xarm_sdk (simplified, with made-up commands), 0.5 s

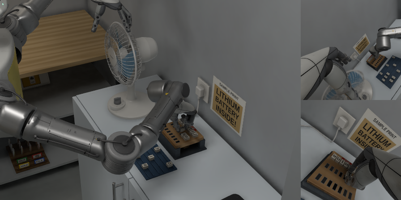R 710 -5 888, -1 -1 -100, 95 32 -1, 5, tips 16 36 134, 17 66 135, 7 49 68, -12 47 60. L 465 145 1248, 0 0 -100, -100 0 0, 104, tips 9 10 133, 25 -112 135, 6 -113 135, -11 -113 131. Base. Camera 355 -1420 1990, 13 82 -56, 99 -16 1
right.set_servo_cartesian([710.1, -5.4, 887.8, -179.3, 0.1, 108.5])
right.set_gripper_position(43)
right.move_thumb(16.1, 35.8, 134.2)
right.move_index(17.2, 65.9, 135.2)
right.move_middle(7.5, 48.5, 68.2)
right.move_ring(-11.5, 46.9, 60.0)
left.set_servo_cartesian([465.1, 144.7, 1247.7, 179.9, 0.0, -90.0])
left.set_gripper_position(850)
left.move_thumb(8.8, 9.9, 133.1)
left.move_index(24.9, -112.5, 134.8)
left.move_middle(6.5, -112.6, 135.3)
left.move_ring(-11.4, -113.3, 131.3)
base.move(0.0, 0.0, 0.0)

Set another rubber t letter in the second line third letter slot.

right.set_servo_cartesian([712.0, -4.8, 885.0, -180.0, 0.0, 108.2])
right.set_gripper_position(0)
right.move_thumb(18.0, 53.1, 128.7)
right.move_index(19.4, 49.3, 129.4)
right.move_middle(7.4, 48.6, 68.2)
right.move_ring(-11.1, 46.3, 60.1)
left.set_servo_cartesian([464.6, 144.2, 1247.9, 179.9, 0.1, -90.0])
base.move(0.1, 0.0, 0.0)
